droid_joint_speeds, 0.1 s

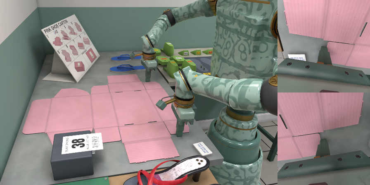R joints 62 55 -81 113 92 -96 82, 399 -258 12, -1 -1 -100, 11 -99 1, 0. L joints 72 47 -94 115 91 -93 95, 390 198 12, 0 1 -100, -7 -100 -1, 0. Torso joints 322. Base. Camera 682 825 534, -19 -86 -47, -98 20 3

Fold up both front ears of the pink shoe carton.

[-0.23, 0.27, 0.07, 0.56, -0.87, 0.37, 0.21, 1.00, -0.13, 0.20, -0.02, 0.53, -0.86, 0.10, 0.45, 1.00, 0.000, 0.000, 0.000, 0.00]
